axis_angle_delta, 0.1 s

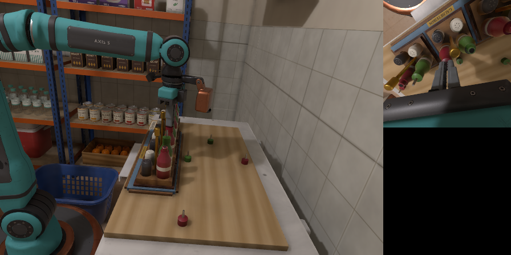R 533 79 169, 0 0 -100, 25 97 0, 5. Camera 603 -657 472, 0 92 -39, 99 4 9

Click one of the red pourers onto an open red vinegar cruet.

position: 0.1 0.0 -1.2; rotation: -0.52 0.85 0.01 0.2; gripper: 0.0
